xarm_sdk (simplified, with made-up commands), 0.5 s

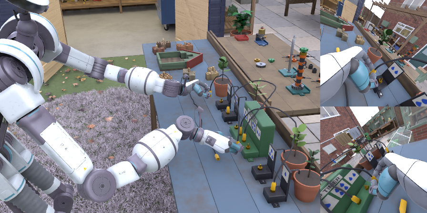R 908 -114 78, 85 27 -46, 30 -95 0, 2, tips 24 41 133, 28 71 135, 9 56 79. L 907 382 79, 85 -22 -47, -26 -97 -1, 2, tips 24 -42 133, 27 -72 135, 9 -56 78. Base. Camera 468 -1301 954, 8 87 -48, 99 -11 -4
right.set_servo_cartesian([907.6, -114.2, 77.7, 179.9, -62.4, 17.6])
right.set_gripper_position(16)
right.move_thumb(24.2, 41.0, 133.4)
right.move_index(27.7, 71.2, 135.5)
right.move_middle(8.9, 55.9, 78.7)
left.set_servo_cartesian([907.3, 382.2, 79.2, -178.8, -61.8, -16.1])
left.set_gripper_position(14)
left.move_thumb(24.1, -41.9, 133.0)
left.move_index(26.9, -72.3, 135.0)
left.move_middle(8.7, -56.1, 77.7)
base.move(0.0, 0.0, 0.0)

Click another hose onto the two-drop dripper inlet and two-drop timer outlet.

right.set_servo_cartesian([907.1, -114.3, 77.4, 180.0, -62.3, 17.5])
right.set_gripper_position(0)
right.move_thumb(25.8, 47.5, 130.4)
right.move_index(27.7, 65.2, 132.5)
right.move_middle(8.9, 55.5, 78.7)
left.set_servo_cartesian([907.0, 382.0, 78.6, -178.8, -61.7, -16.1])
left.set_gripper_position(1)
left.move_thumb(25.1, -47.0, 131.0)
left.move_index(27.9, -67.4, 132.0)
left.move_middle(8.7, -56.1, 78.7)
